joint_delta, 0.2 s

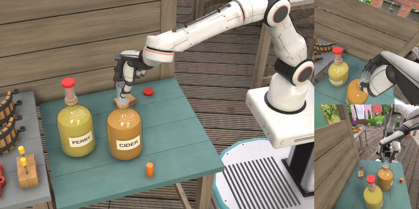R joints -15 25 74 -70 94 89, 739 19 315, 30 -1 -95, 2 -100 1, 31, tips 22 39 176, 34 91 177, 9 92 178, -14 61 79, -31 60 72. Torso joints 410. Camera 908 1170 1266, -19 -72 -66, -97 25 0

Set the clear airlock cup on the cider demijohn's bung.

R500501501501499501502t500498500i500501500m500501500r500499500l501499500
